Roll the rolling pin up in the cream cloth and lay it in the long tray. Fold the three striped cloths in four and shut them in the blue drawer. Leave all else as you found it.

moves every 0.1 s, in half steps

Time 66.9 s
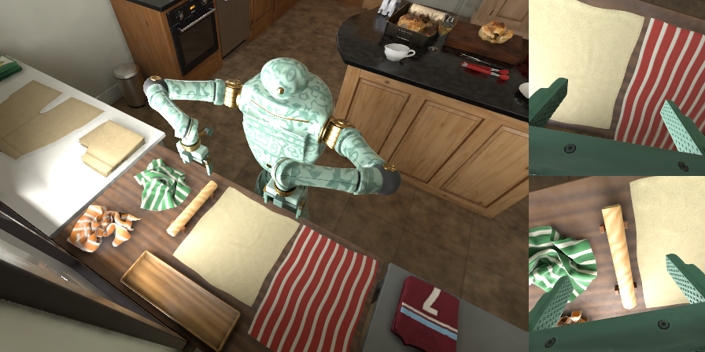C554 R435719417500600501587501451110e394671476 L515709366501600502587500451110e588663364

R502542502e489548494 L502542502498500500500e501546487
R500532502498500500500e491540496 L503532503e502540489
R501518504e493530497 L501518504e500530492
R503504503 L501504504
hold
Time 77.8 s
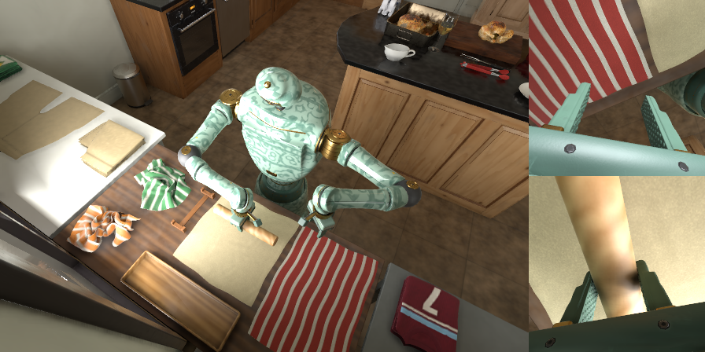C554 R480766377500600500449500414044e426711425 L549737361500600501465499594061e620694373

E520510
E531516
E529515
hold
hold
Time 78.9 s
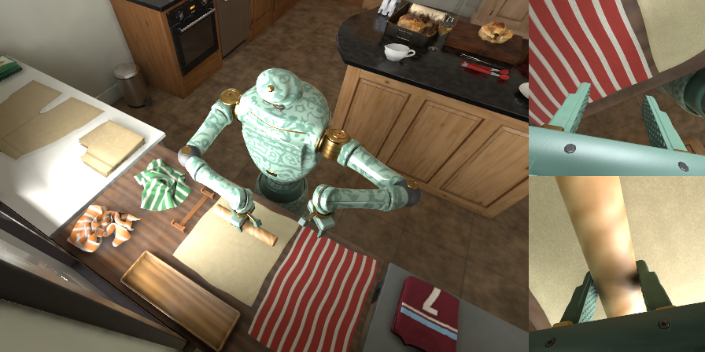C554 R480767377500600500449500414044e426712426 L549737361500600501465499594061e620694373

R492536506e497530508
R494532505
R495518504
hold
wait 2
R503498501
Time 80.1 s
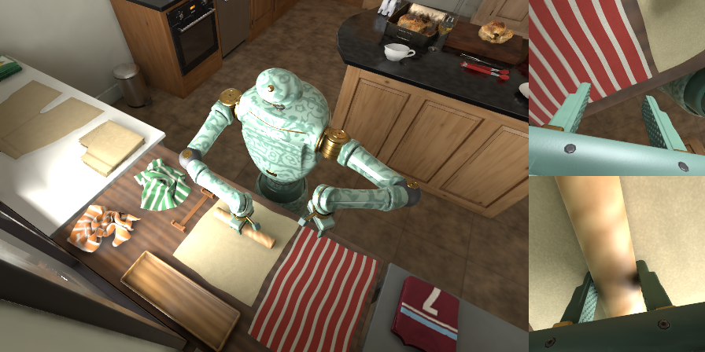C554 R479776378499600500449500414044e426717427 L549737361500600501465499594061e620694373

R501504502
R501504502
R501496502
hold
R500498500
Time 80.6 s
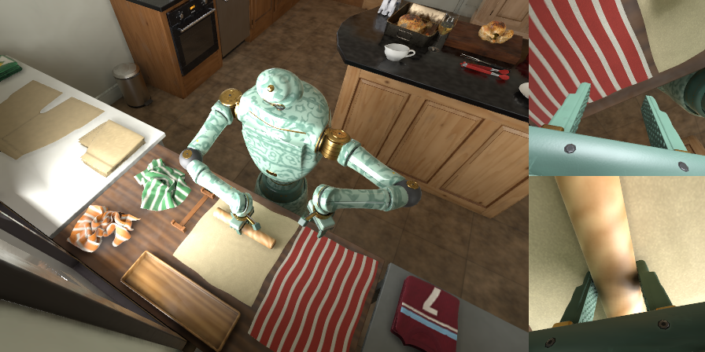C554 R479776378499600500449499414044e426718427 L549737361500600501465499594061e620694373

hold
hold
hold
R500498500500500500510
hold
R501500502500500500508
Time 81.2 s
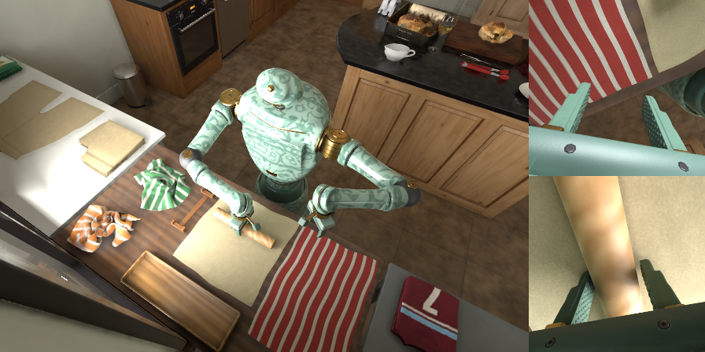C554 R479776378499600500449500414054e426718427 L549737361500600501465499594061e620694373

hold
hold
hold
R498474501 L497508508500494500497
R498446501499502498500 L492518515500488500494
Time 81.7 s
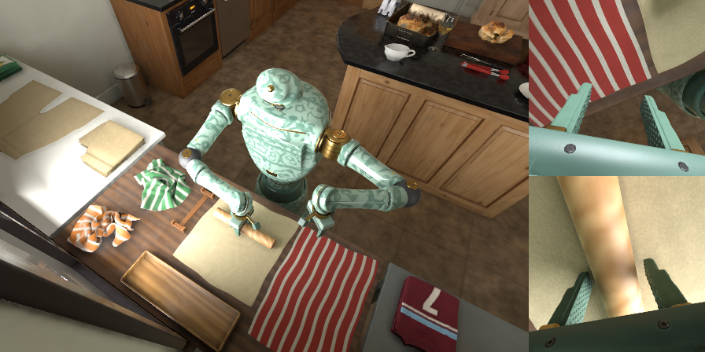C554 R479773378499600500448499414062e426717427 L548739362500600501463499593055e620694372

R501428502499504498500 L484528523498482501500
R501428506502506499497 L482534526498478501500
R496448511502518499500 L482534526500478500500
R493476519500530500500 L483530526500482500496
R490492529500536500497 L482526524500486500500
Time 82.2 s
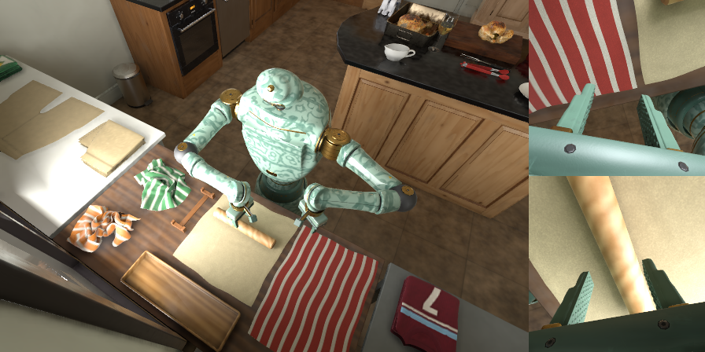C554 R478760381500600500435500424056e423709427 L544747368500600500447500585051e617697370

R486492540500536500494 L483524526500486500500
R482494546500536500500 L484520523500486500500
R480496551500536500496e467520529 L486518522500486500497
R480496556502536499500 L485520520498486501500
R481498558502536499500 L485520520498486501500
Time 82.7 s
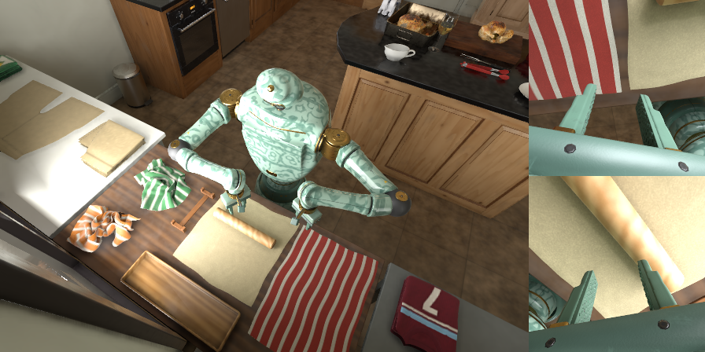C554 R473759394501600500413500450049e415713434 L539753374500600499436501577048e612700367

R482498555500536500500 L487520519501486502500
R485498552500536500495 L487518519501486502496
R486498546503536501500 L487520519500488500500
R489502543503536501500 L486522518500488500500
R491506537500536500500 L488522517500488500500
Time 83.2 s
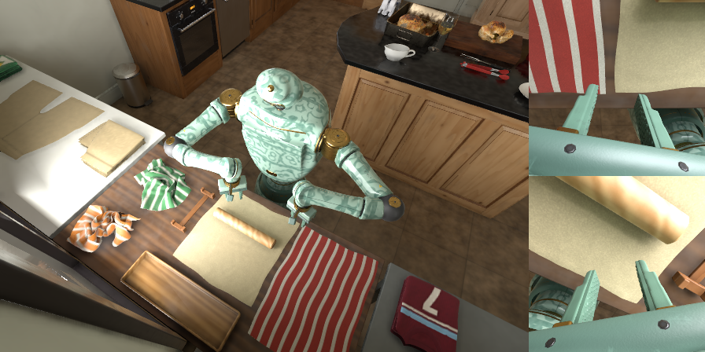C554 R469759406500600500402500482044e408717442 L536759379500600500427500568044e608703364

R493508537500536500497e484508523 L487522519500490500497
R492512535502534499500e485506520 L486522518500490500500
R492516535502536499500e486510522 L486522518501488502500
R494522534500536500500e489518523 L488522517501488502500
R495522531500536500497e491516522 L488522517500490500497
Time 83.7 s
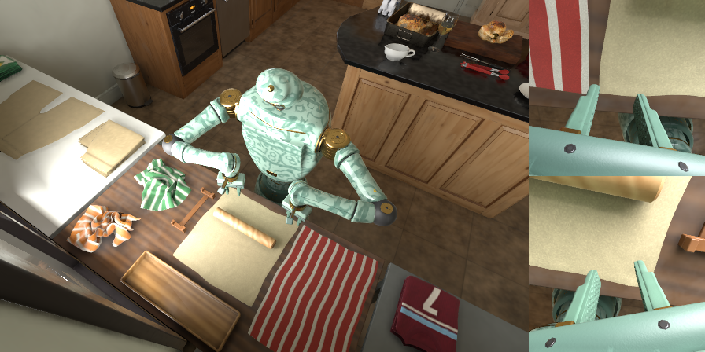C554 R467763416501600499401501515038e404720448 L532766383500600500420500561038e603708362

R495526531500536500500e491520524 L488522517500490500500
R495530531500536500500e491518524 L487524515500490500500
R497532530500534500500e491514522 L489524514498488501500
R498530529500534500500e492510520 L489522514498488501500
R500524522500528500500e493508514 L492516511500492500500
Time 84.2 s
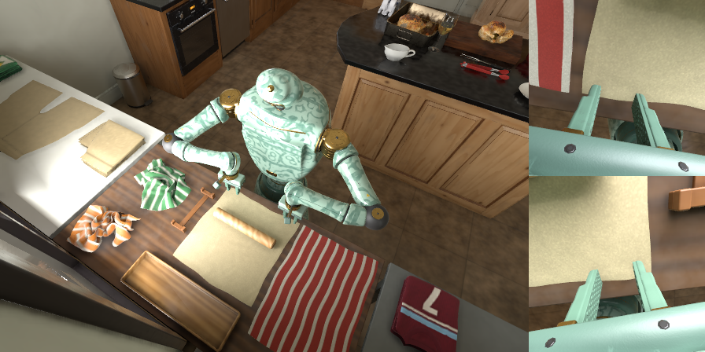C554 R466771423501600499411501546038e401724455 L529772387500600500415500552038e597713360

R500516513500518500497e497504508 L494512507500496500497
R501508506500508500497 L497506504500498500497
hold
hold
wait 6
L502500499
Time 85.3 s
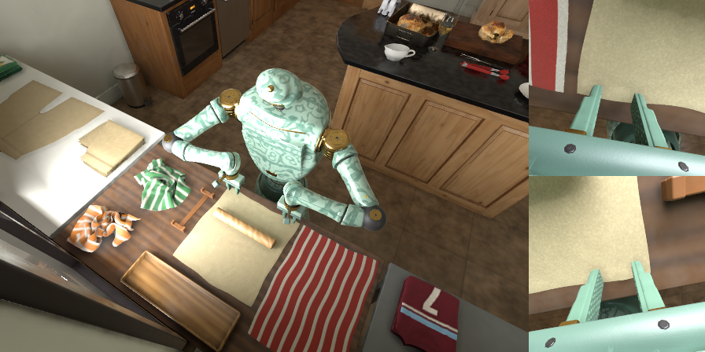C554 R466773424500600500414501551035e401725456 L529773387500600500414500551035e596714360

hold
hold
hold
R499506503 L499506503
R502518504503500501500 L498516501501498502500
R502520504 L498518501
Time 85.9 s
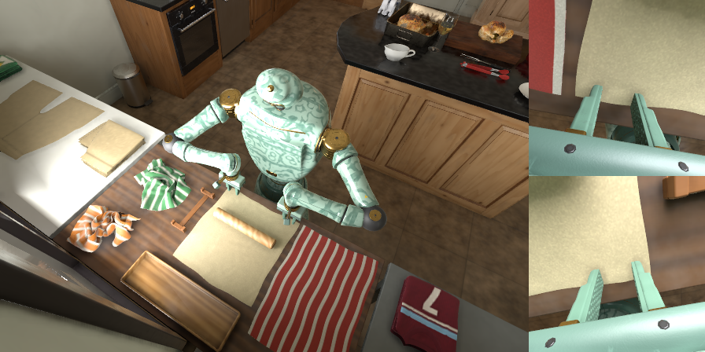C554 R466776425500600501414500551035e401726456 L528776387500600500414500550035e596715360

R503512501 L500512500
R501506502 L500506500
R501506502 L500504500
L500504500
R500504500 L501504502
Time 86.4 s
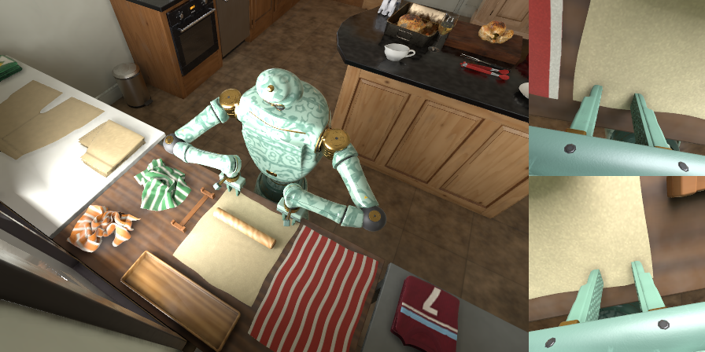C554 R466777425500600501414500551035e401727456 L528777387500600500414500550035e596716361

R500504500 L501506502
R500504500
R500506500500500500495 L500504500500500500495
R502504499 L498504501
R504504498501500502495 L497504504500500500490
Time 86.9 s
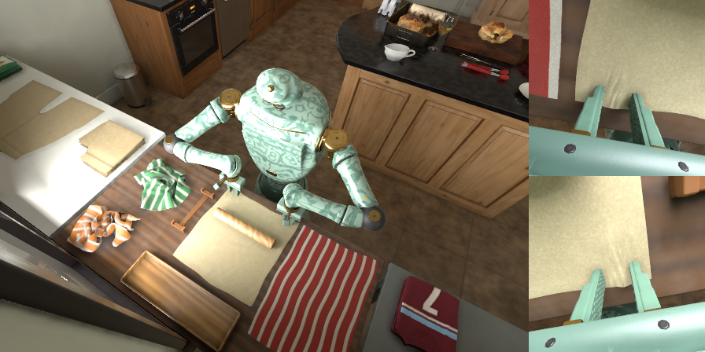C554 R467777425500600501414500551026e402727456 L528777387500600500414500550026e596716361

R504504498 L495504504
R504504498500500500496 L495504504500500500496
R504504498 L495504503
R504504498500500500495 L496504502500500500495
R505504497 L496504502
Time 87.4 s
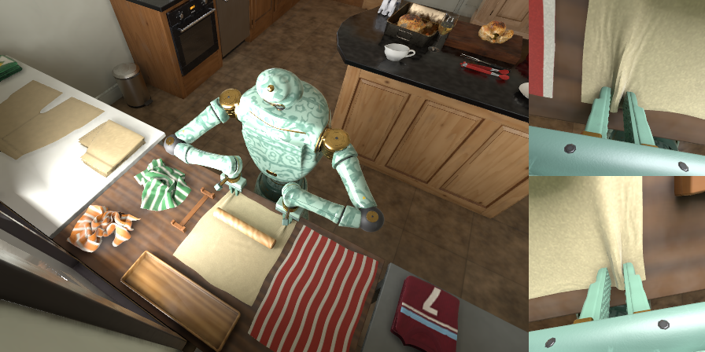C554 R468777424500600501414500551017e402727455 L527777388500600500414500551017e594717360

R504504500500500500496 L496502502500500500496
R504504500 L495504503
R504504498500500500496 L495504504500500500496
R505504497 L497504504
R505504497500500500497 L496504502500500500497
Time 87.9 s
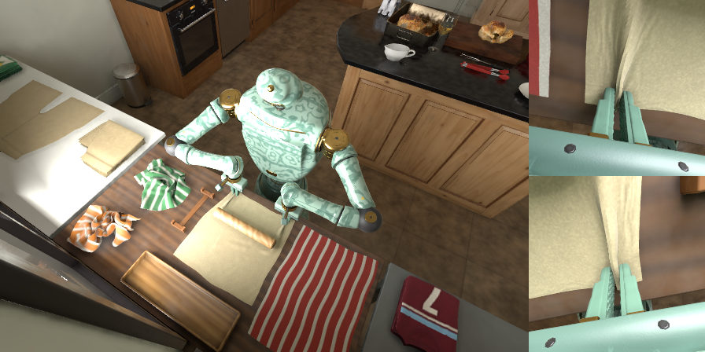C554 R469777424500600501414500551009e403728454 L526777389500600500414500550008e593717360

L495504503
R504504498 L495504503
R505504497 L495504504
hold
hold
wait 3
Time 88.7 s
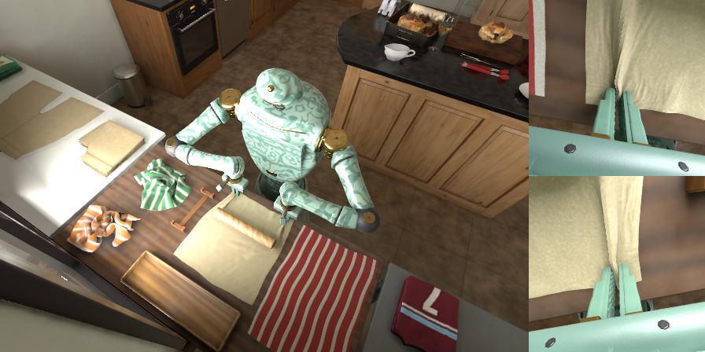C554 R470777423500600501414500551007e404728453 L525777389500600500414500550007e591717359

R500492496 L497492499503500501500
R497480493502500499500e497478493 L496480495
R494466487e493462490 L495468489504500498500
R490458485503502496500e494462492 L493462486505502496500
R490456483505502496500 L489460481505502497500
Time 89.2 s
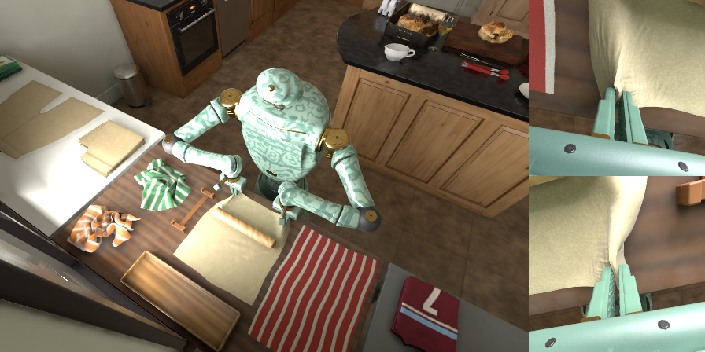C554 R468770420502600503414500551007e403722451 L524770387501600503414500551007e591714359

R488460479505500496500 L488462479505500497500
R487462477505500497500 L489462477506500495500
R486462476507500497500 L486464476506500495500
R484464472508500494500 L483466473509500496500
R484468470508500494500 L484470472509500496500
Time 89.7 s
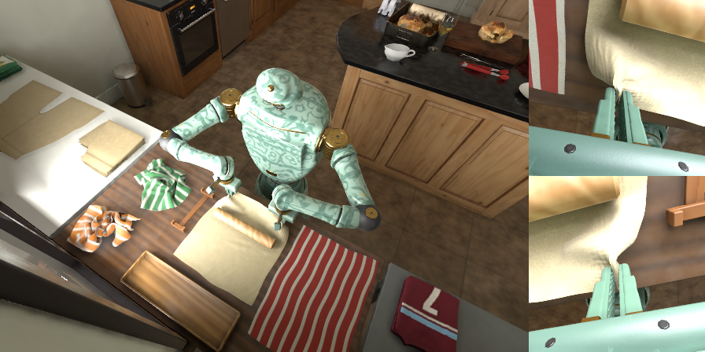C554 R464760413506599509414500551007e402715449 L520760380505599510414499551007e588708357

R482472471509500496500 L483474468508500494500
R483476468509500496500 L482476467508500494500
R481482465508500494500 L481482465508500494500
R478488464508500494500 L480488463508500494500
R478490464509500496500 L480492463508500494500
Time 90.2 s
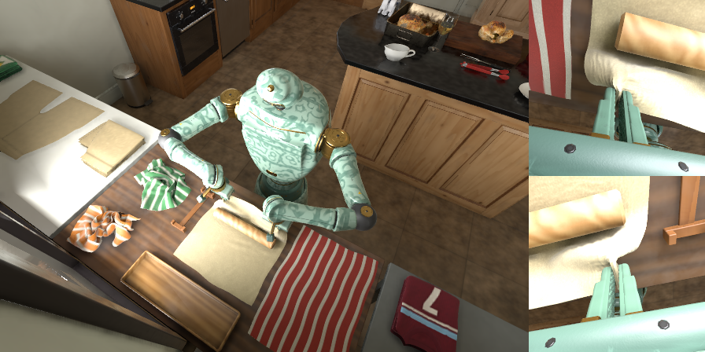C554 R459755404511598517414500551007e403710446 L514755370511598518414500551007e582704356

R478492464511500495500 L479494461509500496500
R478494464510500493500 L479494461511500495500
R478496462508500494500 L478496462510500493500
R478502464508500494500 L478502464508500494500
R478508464511500495500 L481510465508500494500
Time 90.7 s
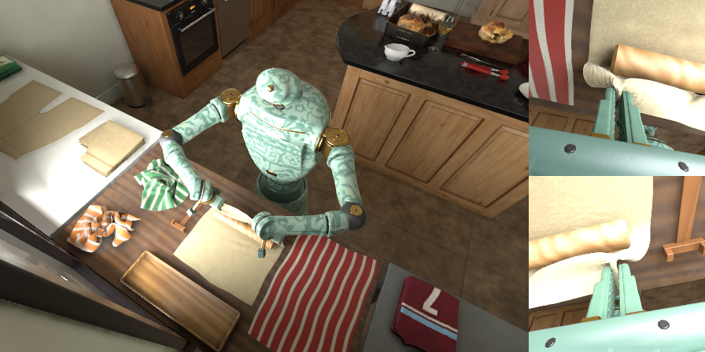C554 R453755394516595527414500551007e406706442 L508755360516595528414499551007e573701355

R481516465509500496500 L482518467508500494500
R482522467508500494500 L482522467509500496500
R483528473508500494500 L483528473511500495500
R487532477509500496500 L487532477510500493500
R490538483509500496500 L490538483508500494500
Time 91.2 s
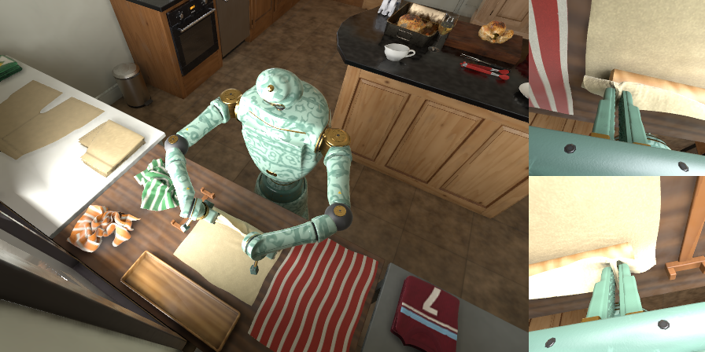C554 R448762386521591536414500551007e413707435 L504762352521591537414499551007e562703355

R492542488510500493500 L494542487508500494500
R497544495508500494500 L497544495509500496500
R500542500507500497500 L501542502509500496500
R502534504505500497500 L503534505
R503524505504500498500 L503524505503500496500
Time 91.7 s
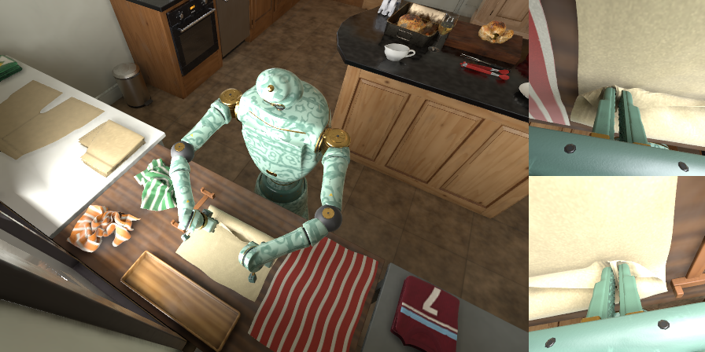C554 R448773385525587542414500551007e418712431 L503773351525587543414499551007e555709357

L502512504
hold
hold
R503500501
hold
R501500502500500500504 L501500502500500500504
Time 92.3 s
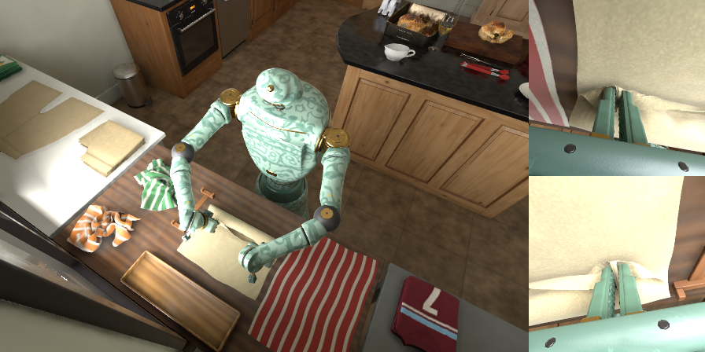C554 R448774385525587543414500551007e419713431 L503774351525586544414500551007e554710357

R499498503 L504500500
R495498503500500500511 L505500497500500500512
R495498503 L505498497
R495498504500500500512 L505498497500500500511
R495498504 L505498497
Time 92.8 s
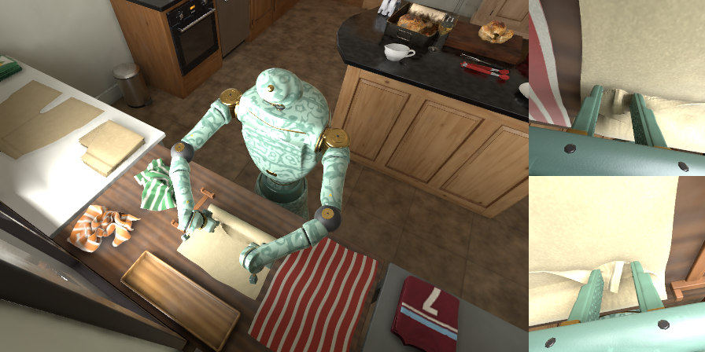C554 R447774385525587543414500551034e418713432 L505774351525586544414500551034e555710357

R495500504 L505498497
R497500504
hold
R500498500 L501500502
hold
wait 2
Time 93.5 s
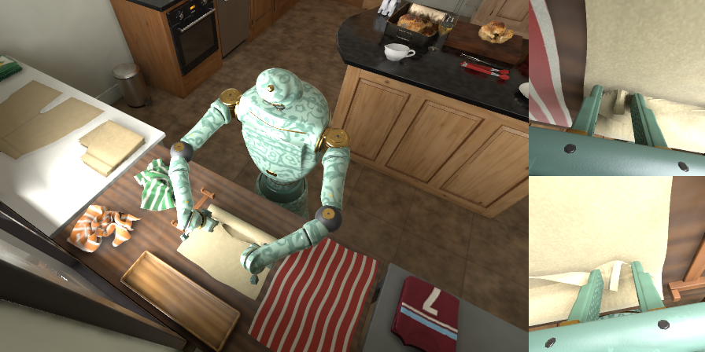C554 R446774386525587543414500551034e417713432 L505774350525586544414500551034e556709357

R495486494496500502500 L495484494496500502500
R490470485493500503503 L490468483493500503503
R485454478489500505503 L486454476488500508500
R485446478488500508505 L486448476485500510505
R490448483481500511500 L487448482479500512500
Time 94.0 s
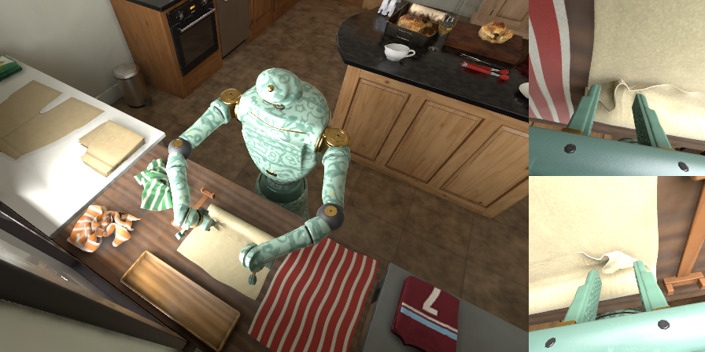C554 R443765381522590537414500551039e417707432 L503765346521591537414499551039e556704356

R497458488476500514503e473484522 L492456493474500515504
R499464494472500516500e470492525 L493462499472500516500
R505466496473500517503 L494464501473500517500
R507468497473500517500 L495468504475500516500
R511472499473500517504 L495472509475500516506
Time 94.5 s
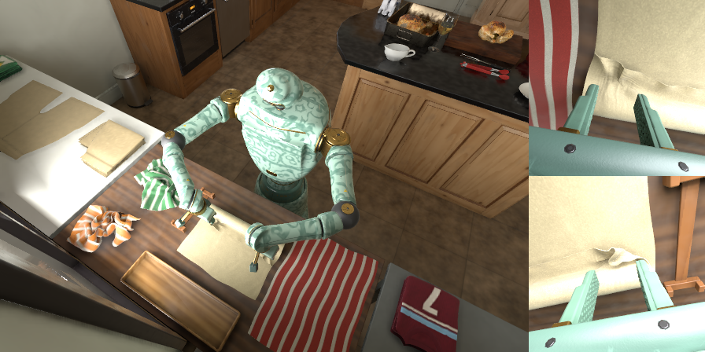C554 R444755379508599513414500551045e409703438 L501755345508599513414500551043e568699355

R514476502472500516500 L495476513472500516500
R518480505474500515500 L499480516474500515500
R516488506481500511500 L501486517480500514500
R512494506488500508500 L502492514486500509500
R506498504
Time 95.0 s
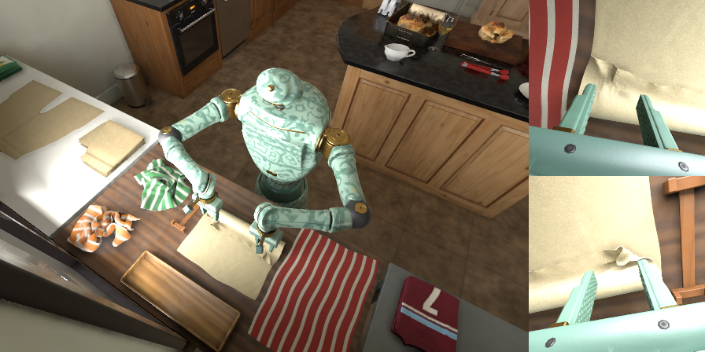C554 R447751380497600494414500551049e406702442 L500751348496600494414500551049e576699355

R501498502498500501500 L499498503498500501500
hold
hold
B499500500
B491504500
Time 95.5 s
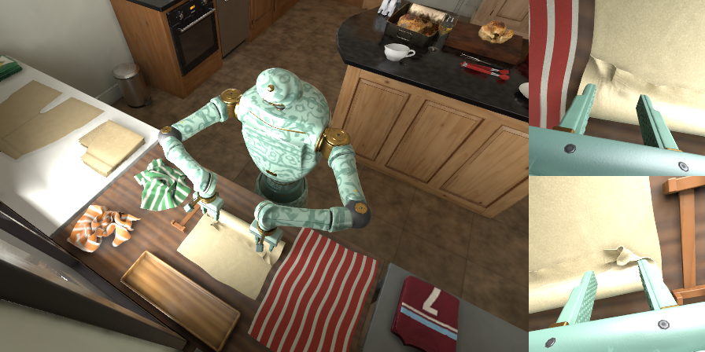C554 R448751380496600492414500551049e406702442 L500751349495600492414500551049e576699355

B477509499
B464514499
B457517498
B460517498
B471512499
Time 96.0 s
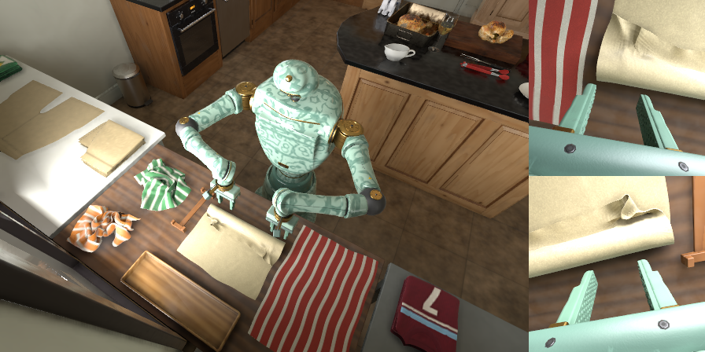C554 R464751394496600492414500551049e421702454 L516751362495600492414500551049e590699367

B487505500
hold
hold
hold
hold
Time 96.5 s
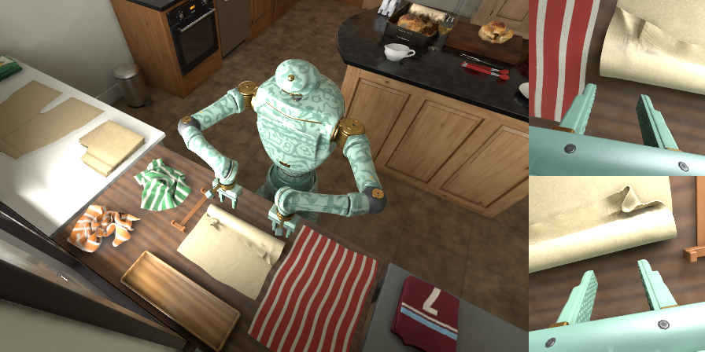C554 R465751395496600492414500551049e423702456 L517751363495600492414500551049e593699369

hold
hold
R500498500 L500498500
L501496502
R501496502e496502497 Le501504497
